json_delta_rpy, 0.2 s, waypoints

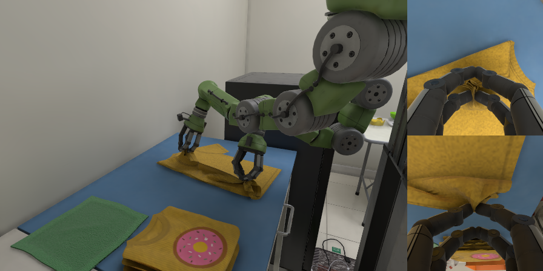R 345 5 71, 8 49 -87, -99 14 -1, 0, tips 18 -9 143, 18 7 143, -18 5 143, -18 -5 143. L 631 -89 90, 31 28 -91, 80 -59 9, 0, tips 18 4 147, 18 -5 148, -18 -9 145, -18 7 144. Base. Camera 161 702 488, 41 -84 -35, -90 -43 -1

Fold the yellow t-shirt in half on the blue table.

{"right": {"position": {"x": 0.2, "y": 6.3, "z": 4.6}, "rotation": {"roll": 0.5, "pitch": 0.3, "yaw": 0.5}, "thumb": {"thumb_x": 0.1, "thumb_y": 22.9, "thumb_z": -13.3}, "index": {"index_x": 0.0, "index_y": -33.2, "index_z": -22.3}, "middle": {"middle_x": 0.0, "middle_y": -31.8, "middle_z": -22.1}, "ring": {"ring_x": 0.0, "ring_y": 31.7, "ring_z": -22.1}}, "left": {"position": {"x": 1.0, "y": 10.6, "z": 15.0}, "rotation": {"roll": 0.1, "pitch": 0.2, "yaw": 2.1}, "thumb": {"thumb_x": 0.0, "thumb_y": -30.5, "thumb_z": -20.7}, "index": {"index_x": 0.0, "index_y": 44.6, "index_z": -35.7}, "middle": {"middle_x": 0.0, "middle_y": 37.9, "middle_z": -26.1}, "ring": {"ring_x": 0.0, "ring_y": -36.8, "ring_z": -26.0}}, "base": {"forward": 0.0, "left": -0.1, "turn_left": 0.0}}
